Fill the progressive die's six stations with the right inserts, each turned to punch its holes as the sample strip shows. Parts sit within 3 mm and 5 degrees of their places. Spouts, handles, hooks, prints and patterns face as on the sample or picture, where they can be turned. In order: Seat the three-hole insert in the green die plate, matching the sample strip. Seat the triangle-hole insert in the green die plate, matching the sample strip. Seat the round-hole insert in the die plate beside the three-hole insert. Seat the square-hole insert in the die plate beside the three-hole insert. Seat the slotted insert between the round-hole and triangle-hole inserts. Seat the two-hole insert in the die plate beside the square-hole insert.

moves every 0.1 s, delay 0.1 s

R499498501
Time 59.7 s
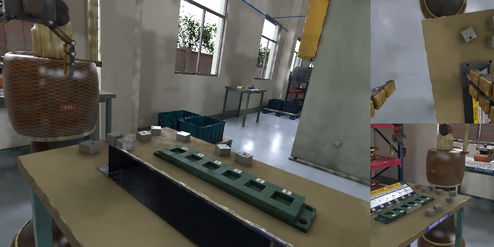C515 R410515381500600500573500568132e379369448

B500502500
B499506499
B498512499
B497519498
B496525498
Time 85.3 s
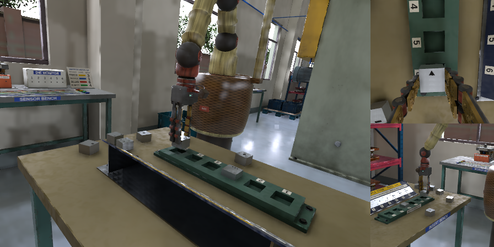C515 R501561431501600501434501425046e524407489

hold
hold
hold
R499501501
R499506501
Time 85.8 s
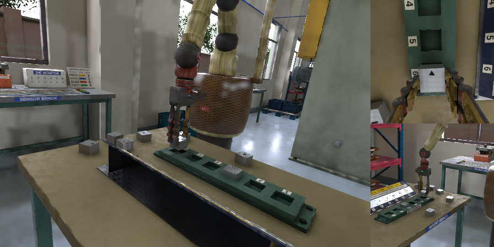C515 R500562431500600500434500425046e524407489

R500508502
R500506502
R500504501
R500505501
R500507501
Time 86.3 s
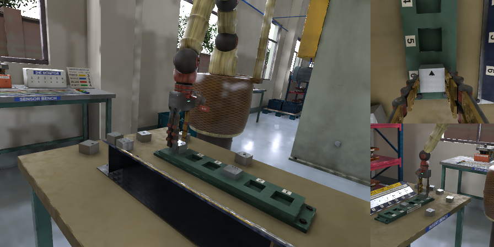C515 R500566431500600500434500425046e523410487

R500506501
R500502501
hold
hold
R500500501500500500512
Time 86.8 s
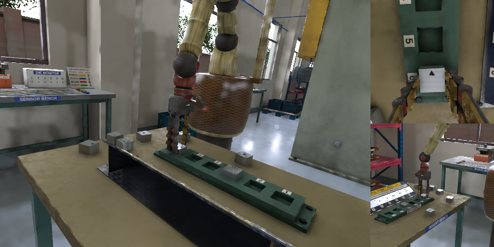C515 R500569431500600500434500425046e523413486

hold
hold
hold
hold
hold
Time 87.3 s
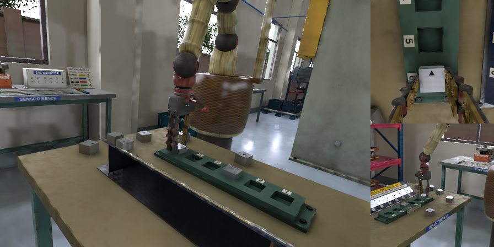C515 R500569431500600500434500425047e522413486

hold
hold
R499493503499501500509
R498485503
R491478509
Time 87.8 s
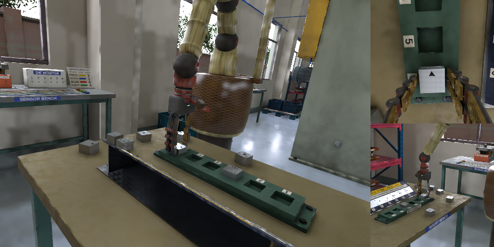C515 R500569431500600500434500425061e523413486

R480477519500501500500
R469482530501503499500
R462488536501504499500
R459494538501504500500
R459497538500503501500
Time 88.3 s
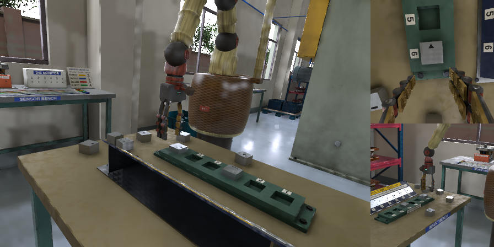C515 R489560441501600500431500427067e517404494

R459498538500503501500
R460499538500503500500
R462502536501503500500
R465506533501503501500
R473508526
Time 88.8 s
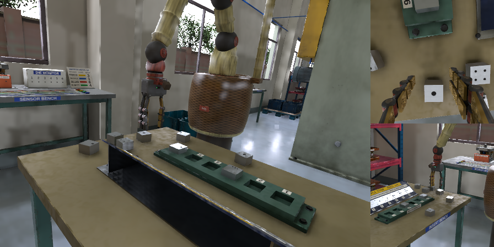C515 R470560461501600499427500431067e504402505

R483510517
R492508508
R498504503
hold
hold
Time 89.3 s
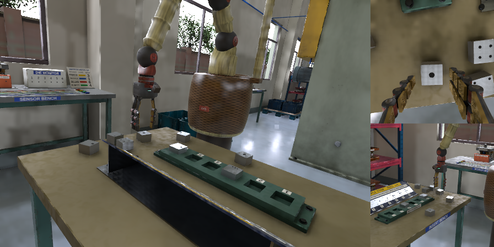C515 R462565469500600500426500433067e498405508

hold
hold
hold
R500505501500501500500
R500512501500502500493
R500516502
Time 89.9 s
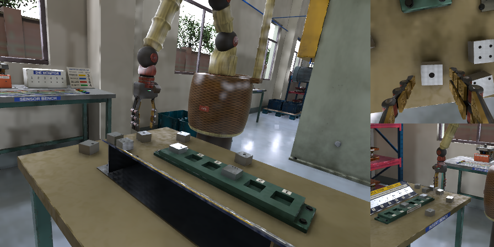C515 R462565469500600500426500433067e498405508

R500515501499501500467
R500510502
R501505502500500500500
hold
hold
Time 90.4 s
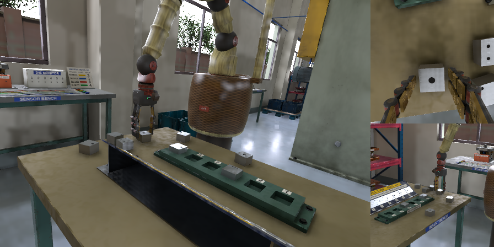C515 R462572469500600500425500434060e496411506

hold
R500499501500500500490
R500499501500500500490
R501493500500500500490
R502483500
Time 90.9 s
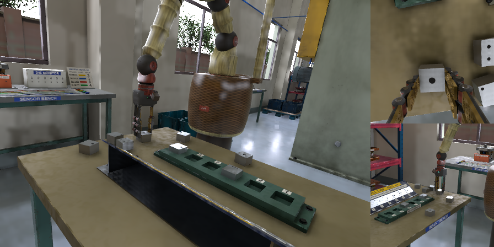C515 R462572469500600500425500434046e496411506

R507470494499499500500
R517460486
R529460477500498500500
R538468468
R543480463501497500500
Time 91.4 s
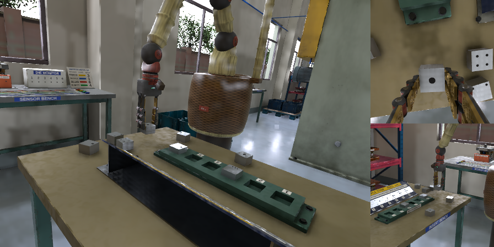C515 R468560463500600500426499433046e504401507

R544490461500497500500
R544494462
R544496463499498499500
R544496463499497499500
R544497463
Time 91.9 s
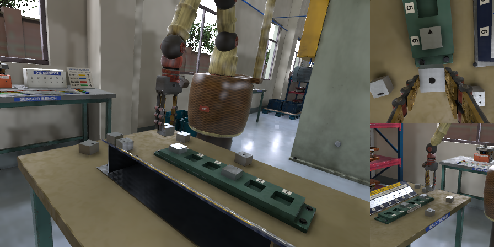C515 R489555443499600501429500430046e518400497

R545497463499498500500
R544497462499498500500
R544498462499497499500
R544500463
R541503464499498499500
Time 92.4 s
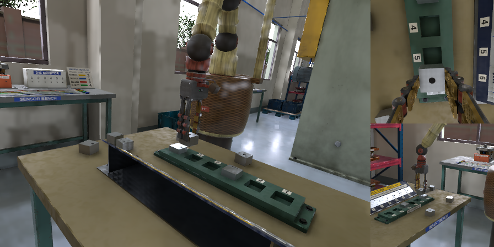C515 R508555425499600501431500427046e531404487

R538507468499498500500
R529510475
R519511484
R508509494
hold
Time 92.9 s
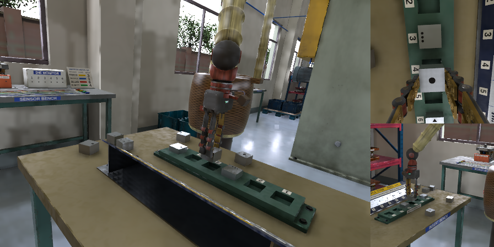C515 R526560407499600500434500425046e540414478

R499498501
hold
hold
R500500502
R500504502501500499500
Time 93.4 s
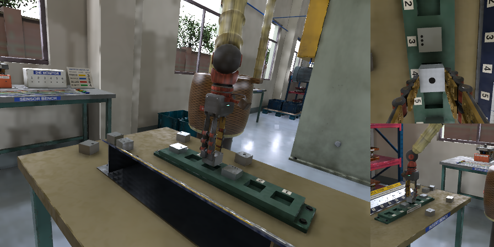C515 R528562406500600500434500425046e541415478

R499506503
R499506501
R499505502
R500506502
R500506502
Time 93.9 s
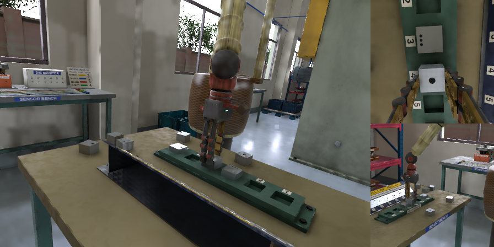C515 R527566406501600501433501425046e540418476

R500505501
R500502501
hold
hold
R500500502500500500512
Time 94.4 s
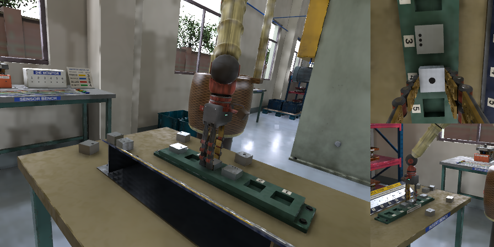C515 R528569406500600501434501425046e540421475

hold
hold
hold
hold
hold
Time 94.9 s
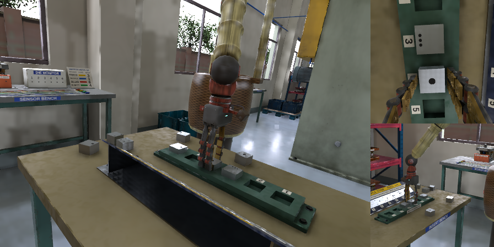C515 R528570406500600501434501425058e540421475

R499492502500500500509
R498482502
R490473505499498500500
R477471511500497500500
R463477518500495500500
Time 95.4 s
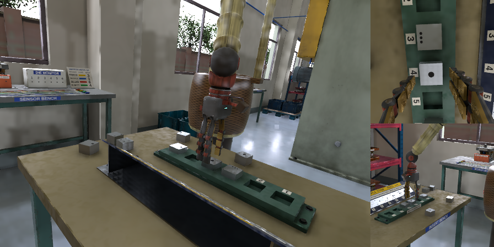C515 R526564407500600500434500425067e540417477

R453486522500494500500
R448494524500494500500
R447498524500494500500
R448498523500494500500
R448498523500494500500
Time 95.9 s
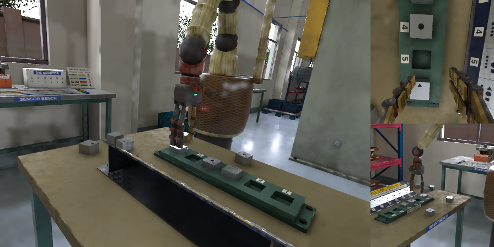C515 R502558419501600500443500418067e527410484

R447498522500494500500
R445498521500494501500
R445498518500494501500
R444498515500494501500
R444498511500494501500
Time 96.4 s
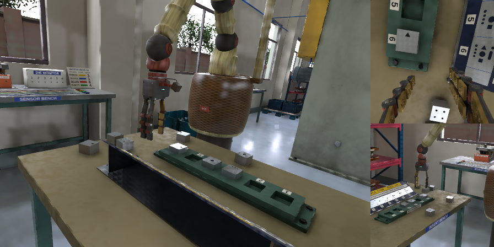C515 R475558430501600500452500412067e512410491

R443498506500494501500
R443499502500494500500
R443499496500494501500
R444499492500494501500
R444500488500494501500
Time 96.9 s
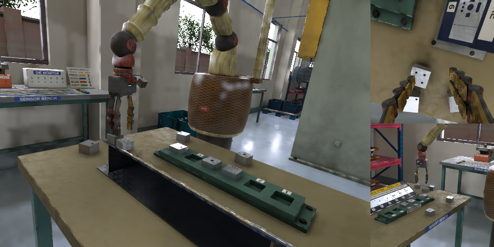C515 R446558432501600500461501408067e497418494

R448503488499495501500
R454508489499496501500
R465512492499497501500
R478514495
R491511498
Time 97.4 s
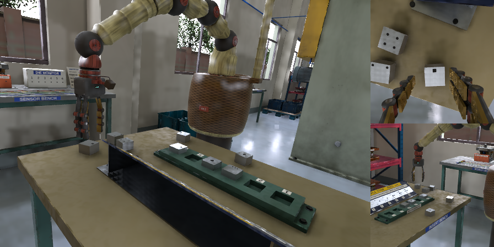C515 R422562427501600500468501405067e485436493

R498504499
hold
R502498501
hold
hold
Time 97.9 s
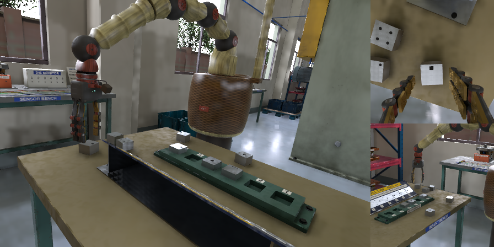C515 R421565427500600500468500405067e483441493

hold
R502498501
hold
R502498501
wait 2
R501504501
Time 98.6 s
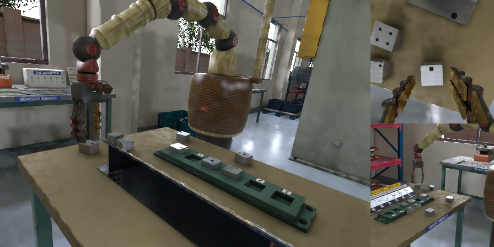C515 R421565427500600500468500405067e483440493

R501511502500500500492
R501516502
R500514501500500500466
R501509501
R501504502500500500460
